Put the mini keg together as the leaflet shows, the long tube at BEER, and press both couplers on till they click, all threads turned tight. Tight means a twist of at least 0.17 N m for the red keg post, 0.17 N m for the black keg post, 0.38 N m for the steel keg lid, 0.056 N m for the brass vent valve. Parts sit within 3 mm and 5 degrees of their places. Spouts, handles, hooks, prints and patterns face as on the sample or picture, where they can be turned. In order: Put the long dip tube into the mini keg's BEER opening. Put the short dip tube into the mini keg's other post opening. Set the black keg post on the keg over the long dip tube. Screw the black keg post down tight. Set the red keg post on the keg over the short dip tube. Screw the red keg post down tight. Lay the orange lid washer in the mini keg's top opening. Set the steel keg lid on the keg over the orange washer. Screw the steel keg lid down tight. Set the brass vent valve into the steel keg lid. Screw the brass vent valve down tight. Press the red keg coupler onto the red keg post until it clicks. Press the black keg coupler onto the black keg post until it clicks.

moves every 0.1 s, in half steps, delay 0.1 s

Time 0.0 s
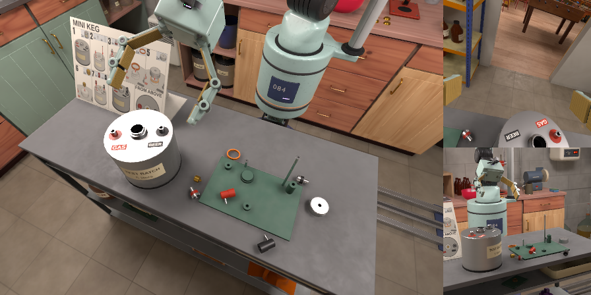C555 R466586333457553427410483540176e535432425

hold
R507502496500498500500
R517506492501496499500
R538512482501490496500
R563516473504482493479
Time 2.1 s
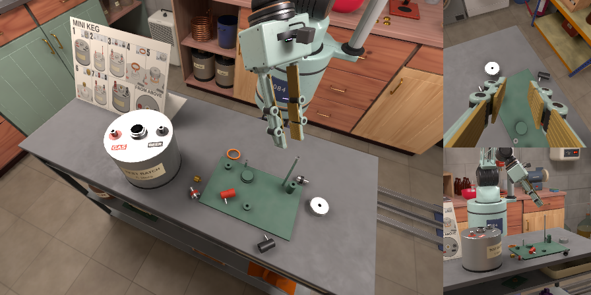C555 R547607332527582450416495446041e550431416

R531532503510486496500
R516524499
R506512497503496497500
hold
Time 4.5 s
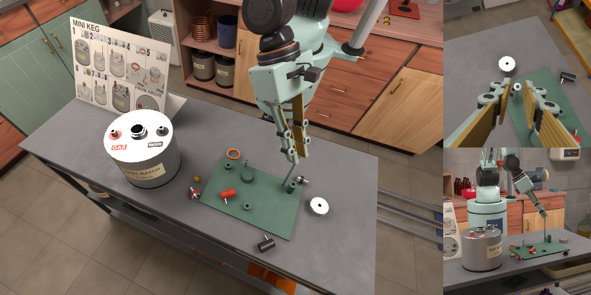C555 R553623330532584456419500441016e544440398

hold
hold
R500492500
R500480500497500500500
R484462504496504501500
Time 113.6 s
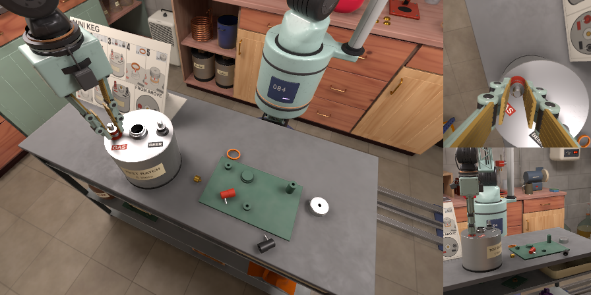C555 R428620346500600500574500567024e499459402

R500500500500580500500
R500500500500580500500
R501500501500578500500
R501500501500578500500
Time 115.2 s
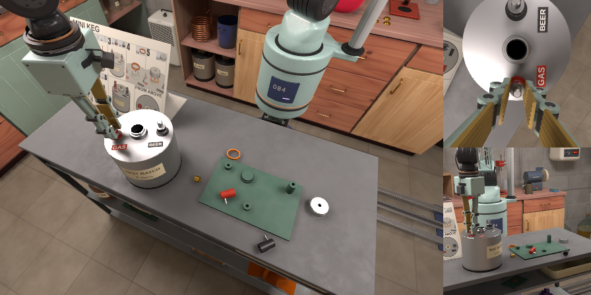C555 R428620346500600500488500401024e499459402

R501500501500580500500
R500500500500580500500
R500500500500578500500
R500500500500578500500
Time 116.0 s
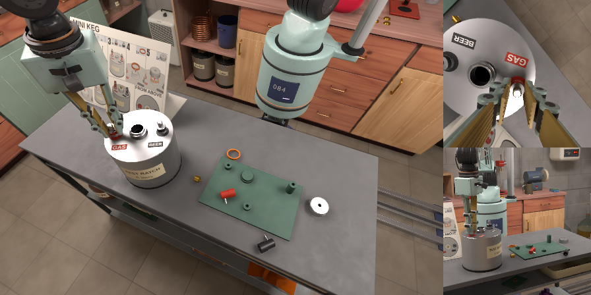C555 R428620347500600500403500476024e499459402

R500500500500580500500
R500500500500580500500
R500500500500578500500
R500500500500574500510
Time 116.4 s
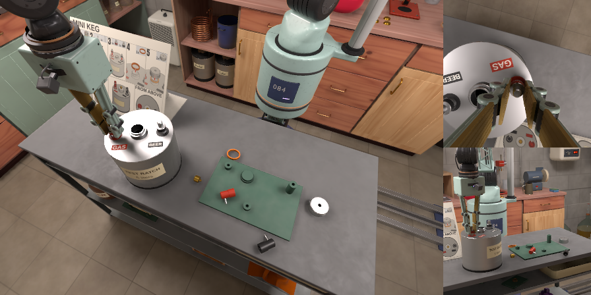C555 R428620347500600500410500543024e499459402

R500500500500546500506
hold
hold
R500500500500494500500
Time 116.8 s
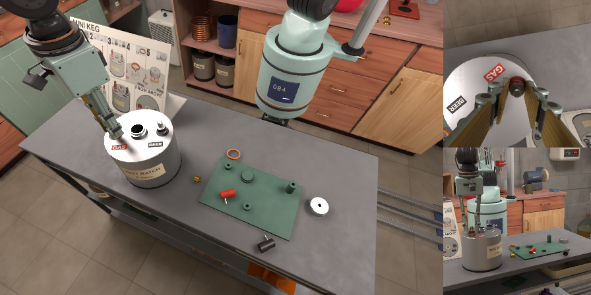C555 R428620347500600500425500566030e499459402

R500500500500466500500
R500500500500436500500
R500500500500422500500
R500500500500420500500
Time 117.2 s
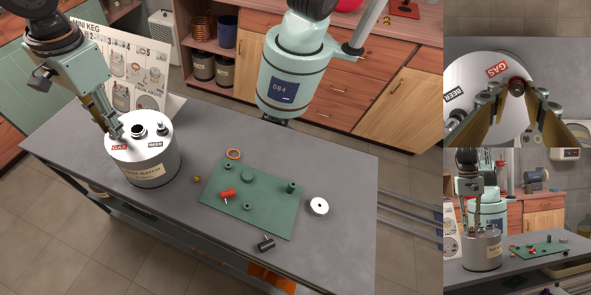C555 R428620347500600500411500545030e499459402

R500500500500420500500
R500500500500422500500
R500500500500422500500
R500500500500422500500
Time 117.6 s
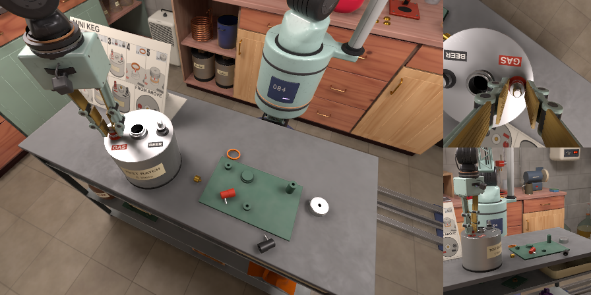C555 R428620347500600500402500479030e499459402

R500500500500420500500
R500500500500420500500
R500500500500422500500
R500500500500422500500
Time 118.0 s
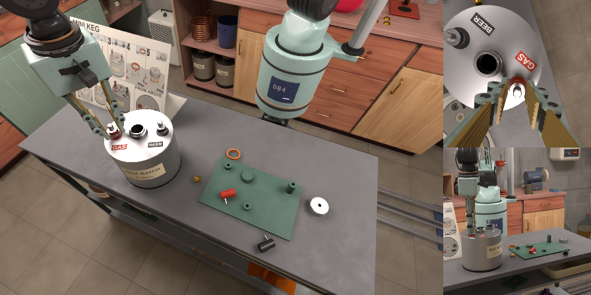C555 R428620347500600500432500427030e499459402

R500500500500422500500
R500500500500422500500
R500500500500420500500
R500500500500420500500
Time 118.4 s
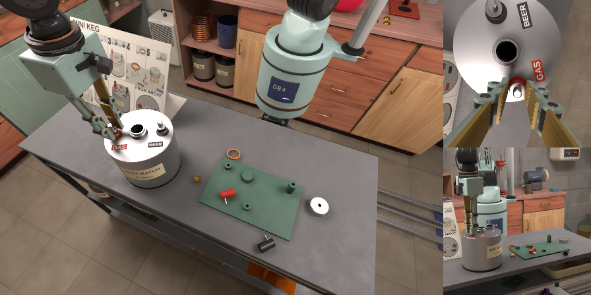C555 R428620347500600500478500403030e499459402

R500500500500422500500
R500500500500422500500
R500500500500422500500
R500500500500422500500
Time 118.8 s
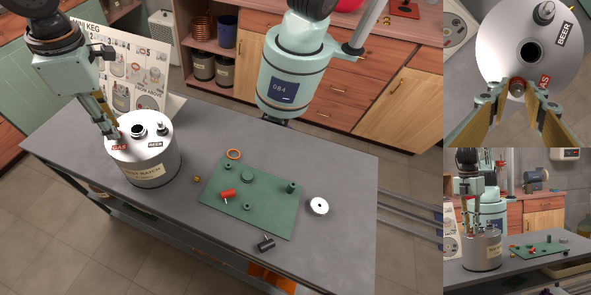C555 R428620347500600500544500410030e499459402

R500500500500422500500
R500500500500420500500
R500500500500420500500
R500500500501422501500
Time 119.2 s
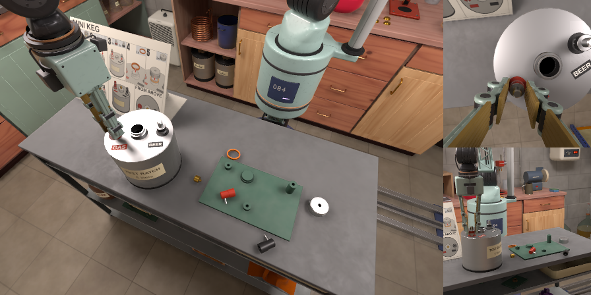C555 R428620347500600500584500445030e499459402

R500500500501422501500
R500500500500422500500
R500500500500422500500
R500500500500420500500
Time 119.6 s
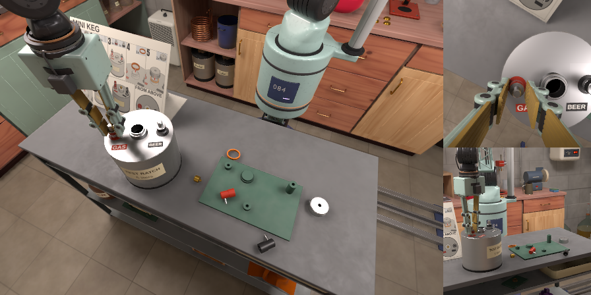C555 R428620347500600500600500509030e499459402

R500500500500420500500
R499500501500422500500
R500500500500422500500
R501500499500422500500
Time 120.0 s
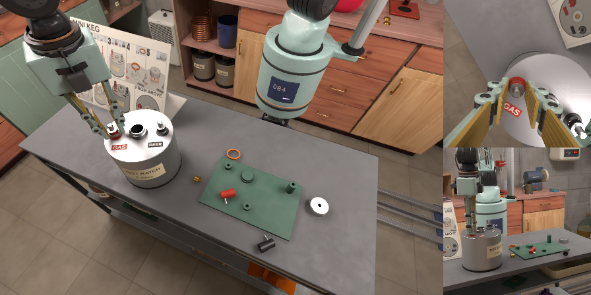C555 R428620347500600500581500559030e499459402

R500500500500422500500
R500500500500422500500
R500500500500420500500
R500500500500420500500
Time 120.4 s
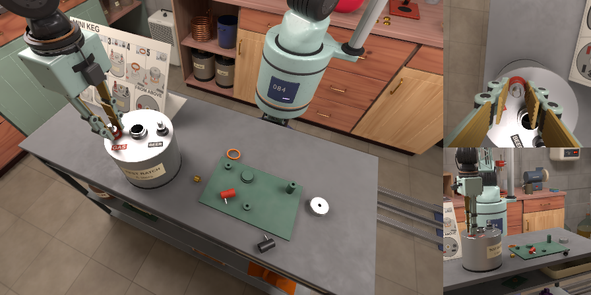C555 R428620347500600500533500594030e499459402

R500500500500422500500
R500500500500422500500
R500500500500426500500
R500500500500454500500
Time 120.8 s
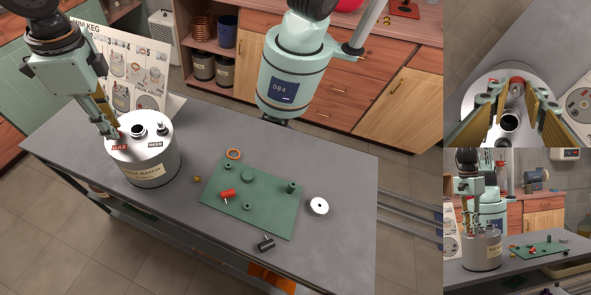C555 R428620347500600500467500594030e499459402

hold
hold
R500500500500502500485
hold
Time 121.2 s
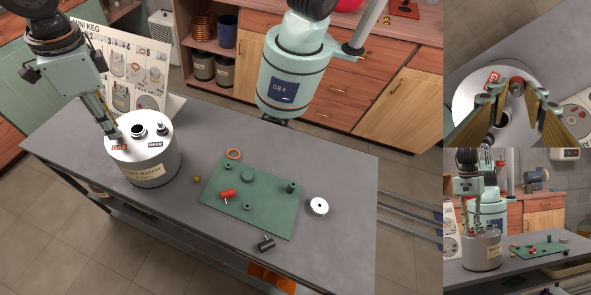C555 R428620347500600500455500589030e499459402

hold
hold
hold
hold
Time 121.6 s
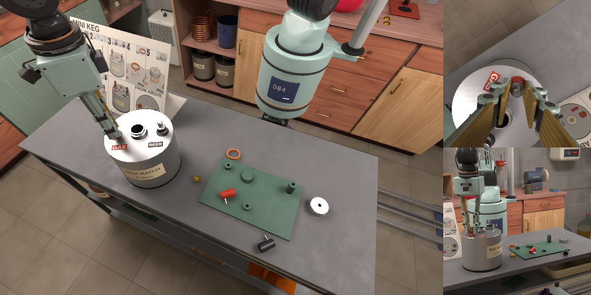C555 R428620347500600500455500589024e499459402

R500500500500534500500
R500500500500566500500
R500500500500578500500
R500500500500578500500
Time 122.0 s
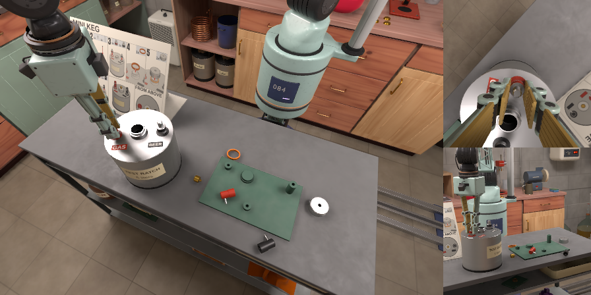C555 R428620346500600500493500600024e499459402

R500500500500578500500
R500500500500578500500
R500500500500580500500
R499500501500580500500
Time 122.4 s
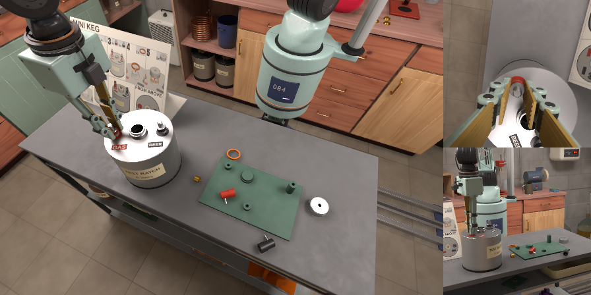C555 R428620346500600500551500586024e499459402

R499500501500578500500
R500500500500578500500
R500500500500580500500
R500500500500580500500
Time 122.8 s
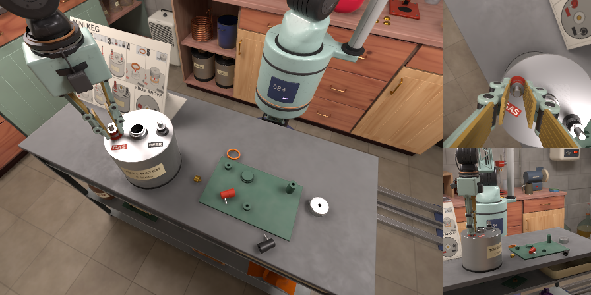C555 R428620346500600500588500548024e499459402

R500500503500578500500
R500500503500578500500
R501500501500578500500
R501500501500580500500
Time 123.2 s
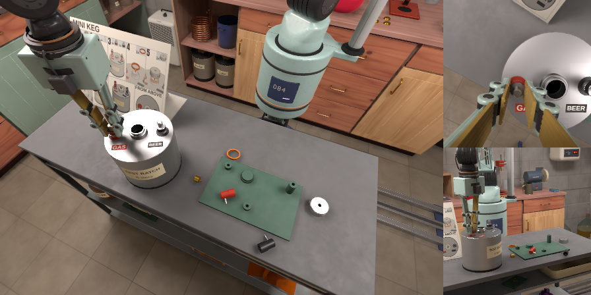C555 R428620346500600500598500483024e499459402

R501500501500580500500
R501500501500578500500
R501500501500578500500
R501500501500578500500
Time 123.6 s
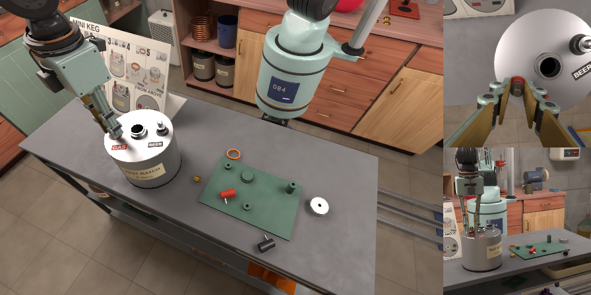C555 R428620346500600500576500435024e499459402

R501500501500580500500
R501500501500580500500
R501500501500578500500
R501500501500578500500
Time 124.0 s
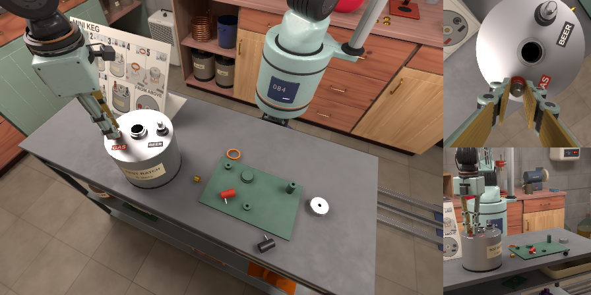C555 R428620346500600500525500403024e499459402

R501500501500578500500
R501500501500580500500
R501500501500580500500
R500500500500578500500
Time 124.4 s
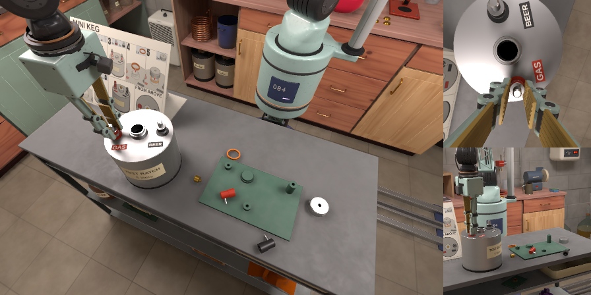C555 R428620347500600500459500409024e499459402

R500500500500578500500
R501500499500578500500
R500500500500578500500
R500500500500578500500
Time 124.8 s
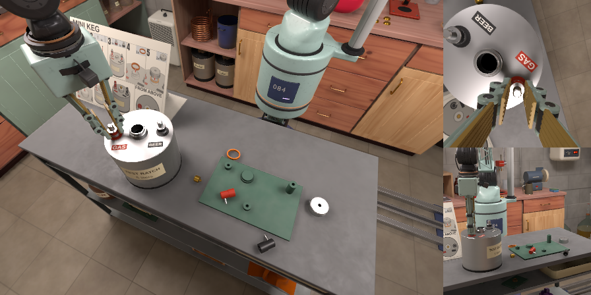C555 R428620347500600500415500448024e499459402

R500500500500580500500
R500500500500580500500
R500500500500578500500
R500500500500578500500
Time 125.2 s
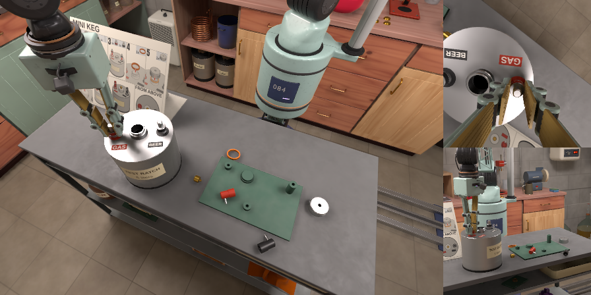C555 R428620347500600500400500506024e499459402

R500500500500578500500
R500500500500578500500
R500500500500574500510
R500500500500546500506
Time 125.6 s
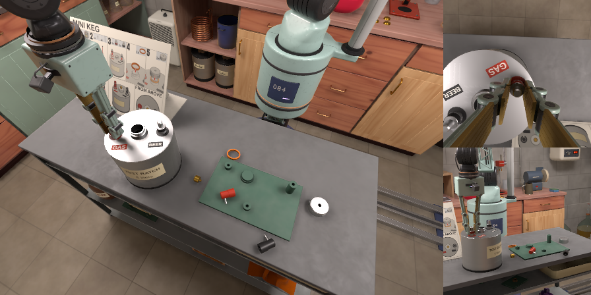C555 R428620347500600500420500560024e499459402

R500500500500516500500
hold
R500500500500494500500
R500500500500466500500
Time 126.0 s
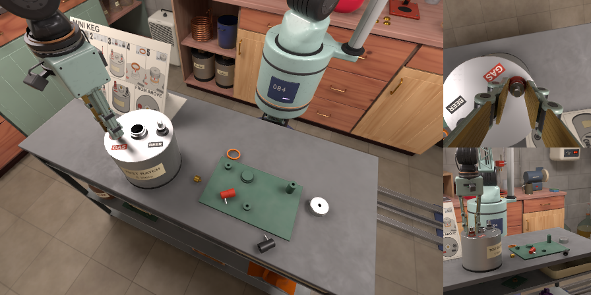C555 R428620347500600500424500565030e499459402

R500500500500436500500
R500500500500422500500
R500500500500418500500
R500500500500418500500
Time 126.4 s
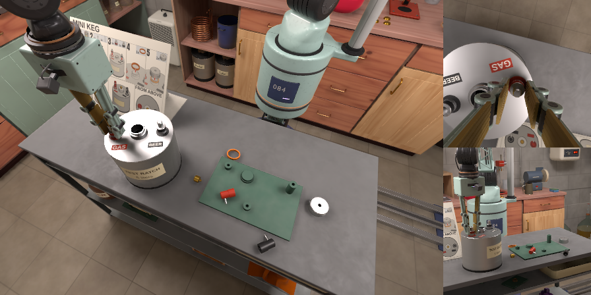C555 R428620347500600500401500515030e499459402

R500500500500420500500
R500500500500420500500
R500500500500420500500
R500500500500420500500
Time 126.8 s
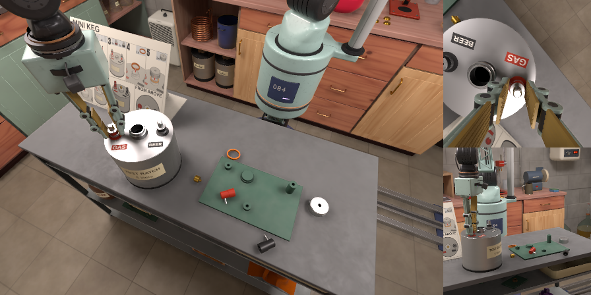C555 R428620347500600500407500462030e499459402

R500500500500420500500
R500500500500420500500
R500500500500420500500
R500500500500420500500
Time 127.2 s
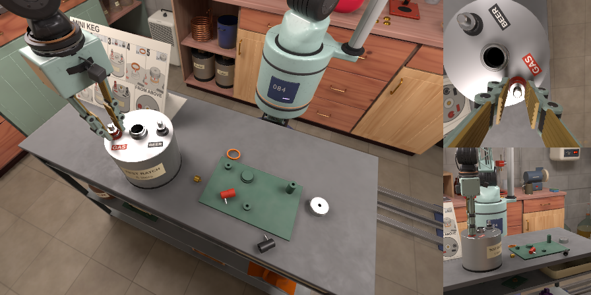C555 R428620347500600500446500416030e499459402

R500500500500420500500
R500500500500420500500
R500500500500420500500
R500500500500420500500
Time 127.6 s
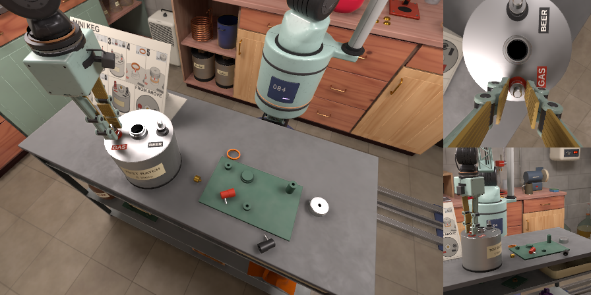C555 R428620347500600500512500401030e499459402

R500500500500420500500
R500500500501420501500
R500500500501420501500
R500500500500420500500
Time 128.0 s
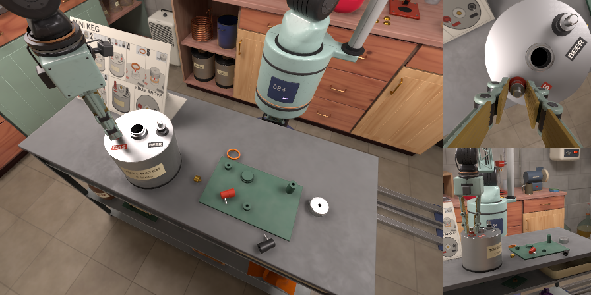C555 R428620347500600500561500421030e499459402

R500500500500420500500
R500500500500420500500
R500500500500420500500
R500500500500420500500
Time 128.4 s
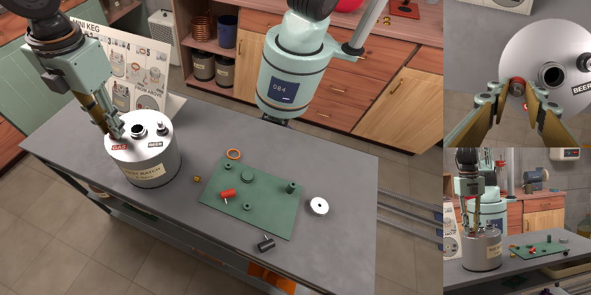C555 R428620347500600500596500471030e499459402

R500500500500420500500
R500500500500420500500
R500500500500420500500
R500500500500436500500
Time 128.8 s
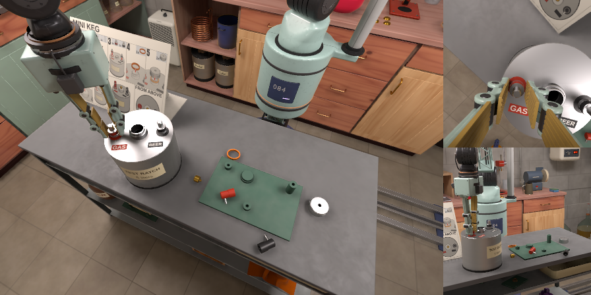C555 R428620347500600500595500532030e499459402

R500500500501468501500
hold
R501500499500500500500
R500500500500500500485
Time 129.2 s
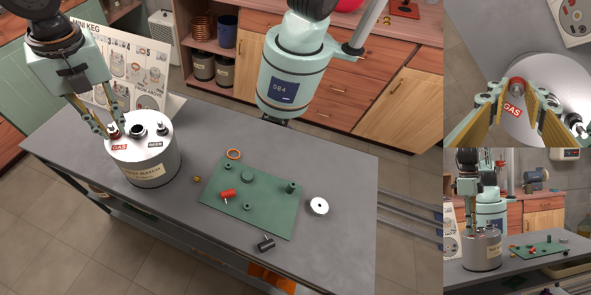C555 R428620347500600500586500552030e499459402

hold
hold
hold
hold
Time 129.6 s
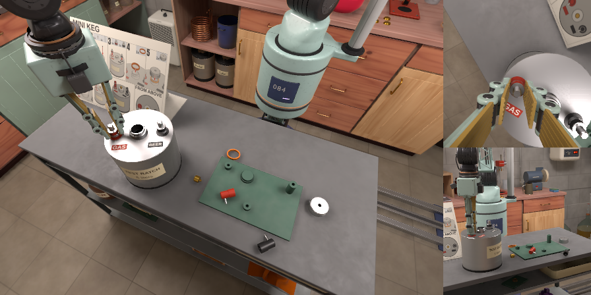C555 R428620346499600500585500552024e499459402

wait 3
R500500500500536500500
R500500500500570500500
R500500500500582500500
R500500500499582499500
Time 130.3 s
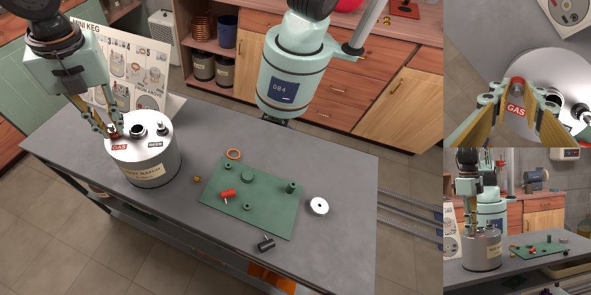C555 R428620346500600500596500529024e499459402

R500500500499582499500
R500500500500584500500
R500500500501584501500
R500500500500582500500
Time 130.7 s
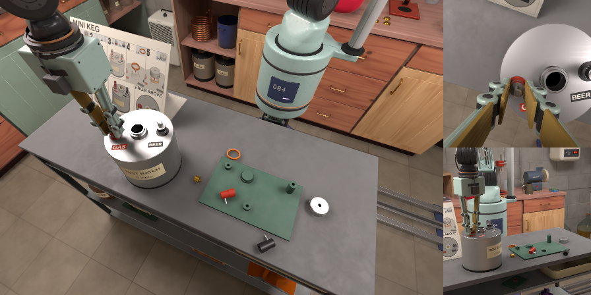C555 R428620346500600500595500468025e499459402

R500500500500582500500
R500500500500584500500
R500500500500584500500
R501500501499582499500
